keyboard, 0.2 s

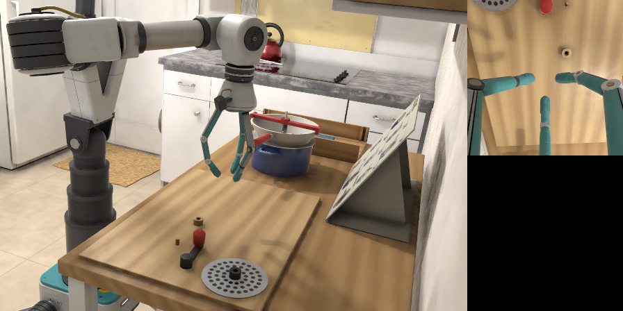R 24 394 957, -1 100 0, -60 -1 80, 35, tips 0 -24 200, 20 12 200, -21 12 200. Base. Camera 531, 3 35 94, 100 -8 0

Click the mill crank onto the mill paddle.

> a18 f11 s44 e8
